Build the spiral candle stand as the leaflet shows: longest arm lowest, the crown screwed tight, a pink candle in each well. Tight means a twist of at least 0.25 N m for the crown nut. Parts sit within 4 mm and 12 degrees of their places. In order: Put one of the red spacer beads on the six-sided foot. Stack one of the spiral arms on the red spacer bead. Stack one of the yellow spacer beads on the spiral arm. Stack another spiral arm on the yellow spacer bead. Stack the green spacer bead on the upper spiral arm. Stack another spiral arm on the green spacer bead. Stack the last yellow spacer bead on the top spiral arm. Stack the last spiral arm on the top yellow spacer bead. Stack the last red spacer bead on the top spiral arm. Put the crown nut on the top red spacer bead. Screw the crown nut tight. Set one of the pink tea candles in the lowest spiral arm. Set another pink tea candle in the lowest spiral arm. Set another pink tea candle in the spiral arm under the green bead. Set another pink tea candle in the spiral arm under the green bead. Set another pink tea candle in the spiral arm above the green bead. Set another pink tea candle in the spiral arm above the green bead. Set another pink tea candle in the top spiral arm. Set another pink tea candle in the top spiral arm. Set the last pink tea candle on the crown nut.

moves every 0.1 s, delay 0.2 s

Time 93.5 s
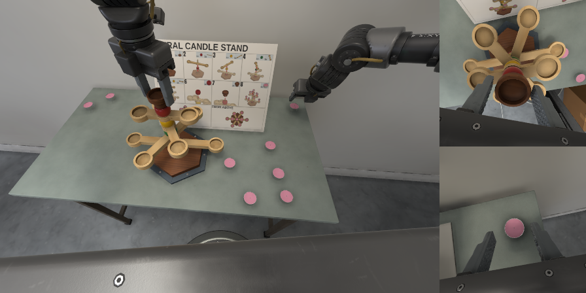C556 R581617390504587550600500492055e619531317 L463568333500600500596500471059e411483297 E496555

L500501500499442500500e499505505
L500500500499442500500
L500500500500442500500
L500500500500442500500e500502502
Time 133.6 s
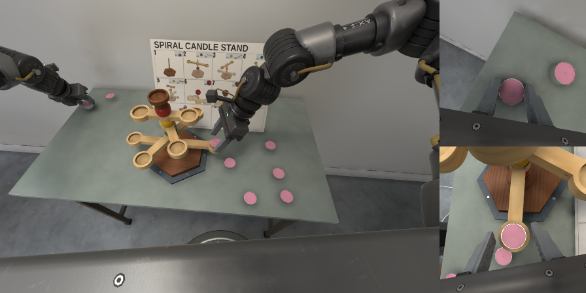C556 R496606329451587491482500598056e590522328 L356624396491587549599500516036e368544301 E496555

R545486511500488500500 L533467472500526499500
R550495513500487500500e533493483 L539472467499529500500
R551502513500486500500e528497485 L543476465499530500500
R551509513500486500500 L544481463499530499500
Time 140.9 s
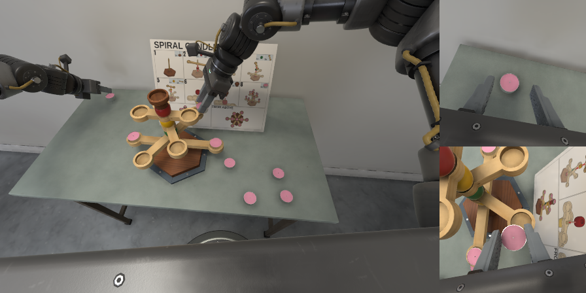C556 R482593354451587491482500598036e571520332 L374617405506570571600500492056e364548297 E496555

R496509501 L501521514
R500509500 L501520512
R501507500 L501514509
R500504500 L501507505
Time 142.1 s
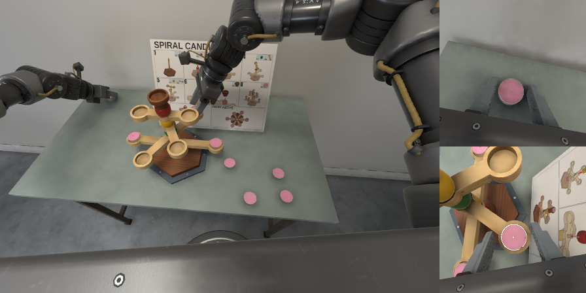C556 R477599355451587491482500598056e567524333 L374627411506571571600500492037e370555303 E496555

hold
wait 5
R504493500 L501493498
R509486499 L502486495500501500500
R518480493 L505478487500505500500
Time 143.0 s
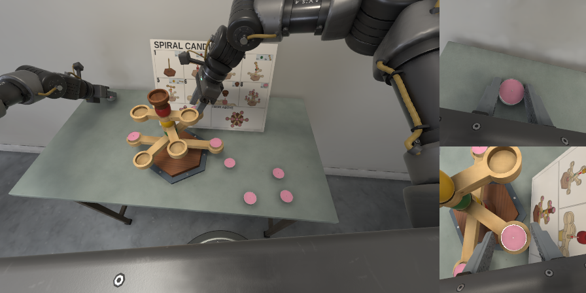C556 R478599355451587491482500598056e568523332 L374627411506571570600500492036e370555303 E496555

R528480485 L510473477500510500500
R537490474e523492494 L516470465500516500500e473475470
R540503466e546496490 L521472457500520499500
R540516461 L524475452499523499500
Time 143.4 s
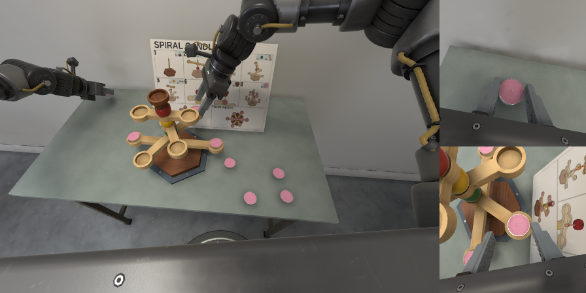C556 R488591350451587491482500598056e579519330 L378616403514570570598501479036e362547295 E496555

R537524461 L526478450499524499500
R533531461 L527479449499525500500
R529535462 L527481448500525500500
R523535467 L528482448500524499500
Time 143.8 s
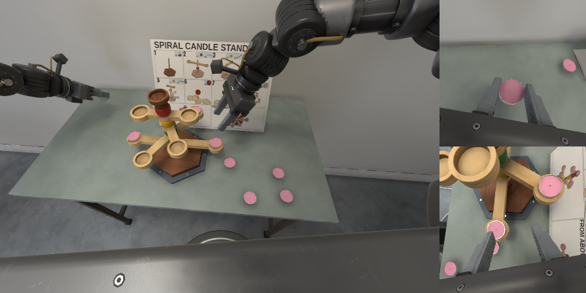C556 R502598336451587492482499598056e597523326 L387607385533571563588500453036e352541280 E496555

R517535473 L529482447499524499500e489491474
R508528483 L529483448499524500500e492491478
R502520492 L530484448499524500500e493493480
R499511497 L532485448499525500500e494494483
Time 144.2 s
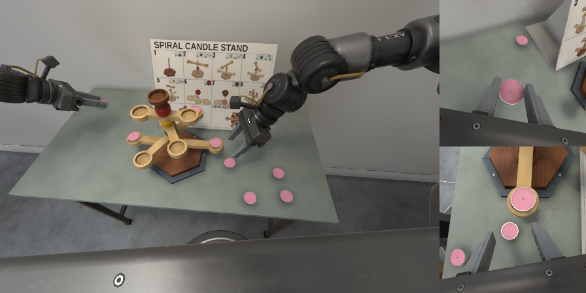C556 R510613323451587492482499598056e603533326 L398600364552570549568501427036e347538269 E496555

R499504499 L533485448499525499500
L534485450499524499500
L535486451500524500500
L538487453500525500500
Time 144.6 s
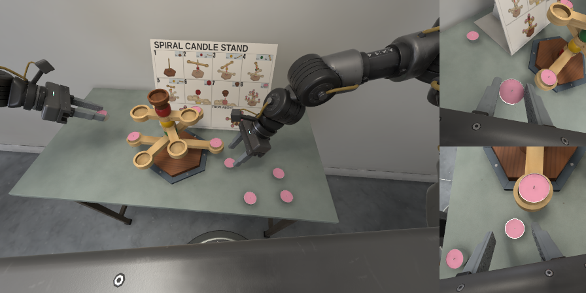C556 R510617322451587491482500598056e603535327 L411594343565571529540500408036e345536262 E496555

L540489455499524500500
L537493463499521500500e506488512
L533498471499518500500
L525502481499513499500
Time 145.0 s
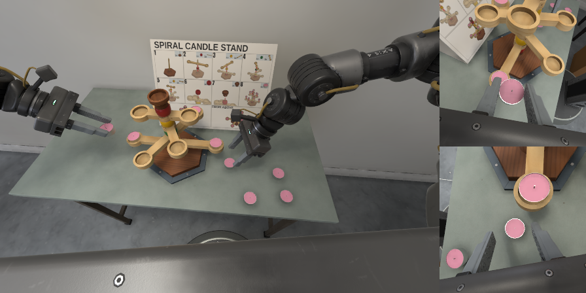C556 R510617322451587491482500598056e603535327 L426589325570571507509501400036e346533264 E496555

L516505489500508499500
L508504495500504499500
hold
hold
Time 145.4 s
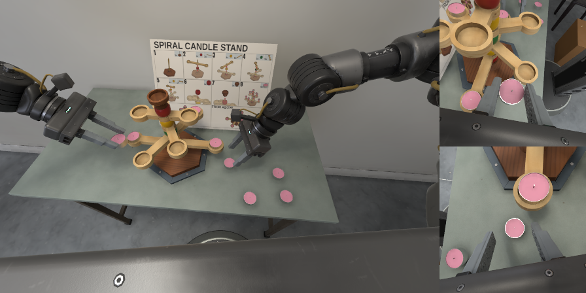C556 R510617322451587491482500598056e603535327 L435590318571571495492500400036e348531269 E496555

hold
L505501497
L511503494
L518505489
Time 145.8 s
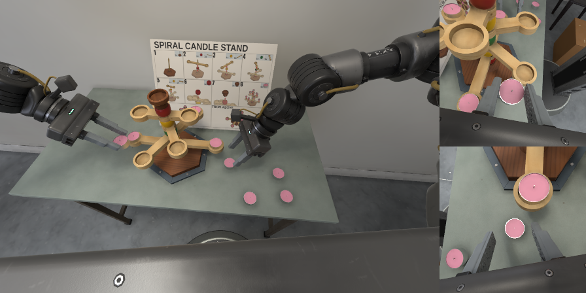C556 R510617322451587491482500598056e603535327 L436590317571570494492500400036e348531269 E496555

R500501500 L523506487
R498505500 L525508486
R496511499 L523508487
R494518499 L514509491
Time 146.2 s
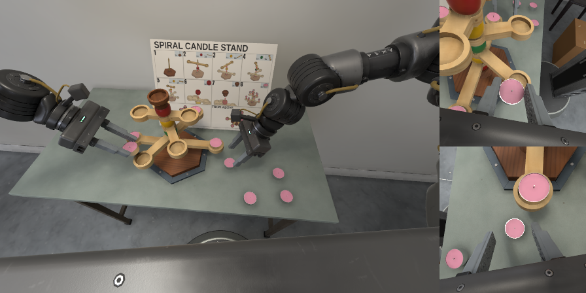C556 R510618322451587491482500598056e602535327 L446593312571571494492500400036e349532273 E496555

R492523499 L506510496
R492521499e489513506 L501510499
R494515499 L500508500
R497508499 L500505500
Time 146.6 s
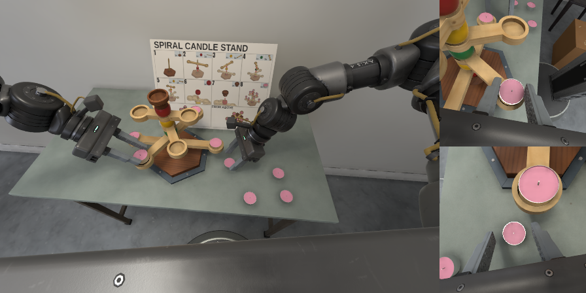C556 R507626322451587491482500598056e599541329 L449597310571570494492500400036e350534275 E496555

hold
hold
R501499500500500500460 L500500500500500501520
R500499500500500500460
R500500500500500500460 L500500500500500500500
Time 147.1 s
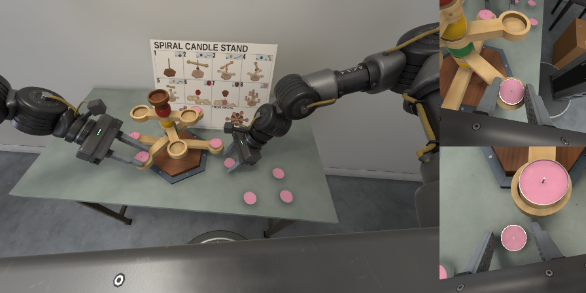C556 R506628321451587491482500598056e597543330 L449598310571570494492500400036e350534275 E496555

R500500500500500500460
R500500500500500500490
R500500500500500500490
R500500500500500500490
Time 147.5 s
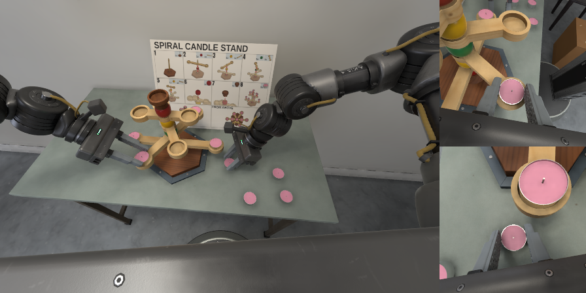C556 R506628322451587491482500598036e598543330 L449598310571571494492500400036e350534275 E496555

hold
hold
hold
hold
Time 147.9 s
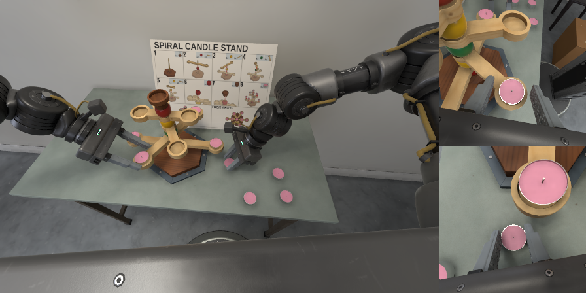C556 R506628322451587491482500598036e597543330 L448598310571571494492500400056e350534275 E496555

hold
R502494501 L496494500
R506486504 L491489502
R514477510 L483484507500498500500
R522471516 L477483514500496500500
R530468522 L474489528500494500500e499494492
R535467527 L475498542500493500500
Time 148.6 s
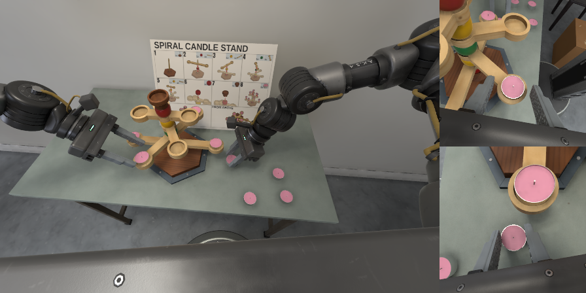C556 R510621324451587491482500598036e604536327 L444594312571571496494500400056e348533270 E496555

R538467529 L480507550500492500500
R538466530 L483512553500491500500
R537466529e520478480 L486514553500491501500
R536464528 L488514553500491501500
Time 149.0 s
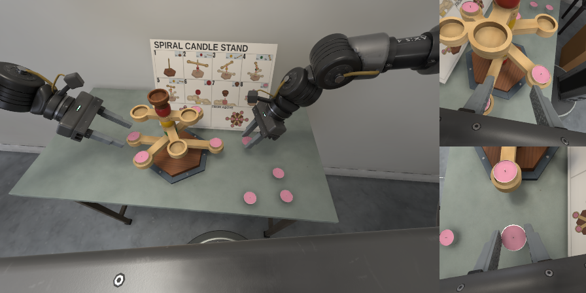C556 R525607335451587491482500598036e616528318 L434593329571570503504500400056e350533274 E496555

R534460525 L490515554501491500500
R530457522 L491516554501491500500
R517452512 L492516554501491500500e520505530
R501450500 L493515554500491500500
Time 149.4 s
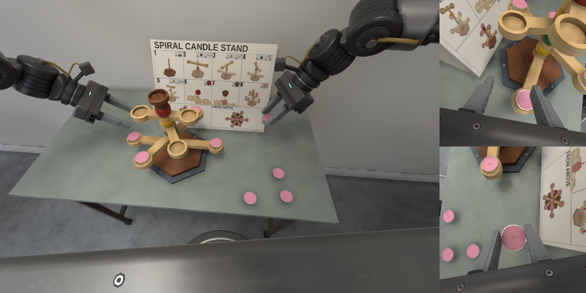C556 R539592346450586491482500598036e622519310 L429599351570570511516500401056e356535286 E496555

R482458485 L493516554500491501500
R466468474 L494517555501490501500
R457480469 L496518554501490500500
R453488468e479487508 L497518552501491500500
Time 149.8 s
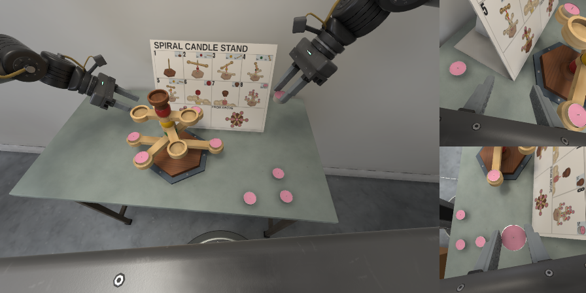C556 R535572343451587492482499598036e620510308 L426606376568571520529500404056e366538299 E496555

R452495468 L499518547501492500500
R451499468 L501517539500493500500
R451504469 L503515527500494500500
R450509471 L504512516
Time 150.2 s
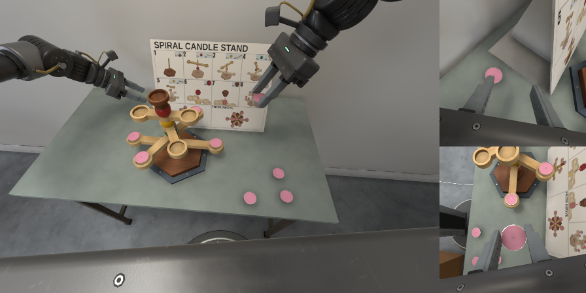C556 R518569331451587492482500598036e610506312 L425612393566570527538500408056e379545310 E496555

R449514473e455497520 L503507507501498501500
R451518476e452499518
R455521480
R462522485 L500500500
